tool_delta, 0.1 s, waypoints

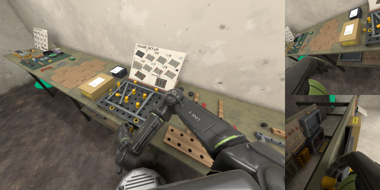R -70 550 262, 42 62 66, -84 0 54, 34, tips 15 22 124, 24 71 125, 7 71 125, -10 40 66, -22 39 59. L -471 212 121, 0 100 0, 18 0 -98, 96, tips 15 12 123, 21 -106 124, 4 -106 125, -13 -107 122, -28 -104 102. Base. Head -10 45. Camera 1391, 0 71 71, 100 0 0

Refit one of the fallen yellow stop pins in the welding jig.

R499500499500500500478t500511500i500490500m500488500r500500500l501500499 L500499500500500500500 B501500500 E500500
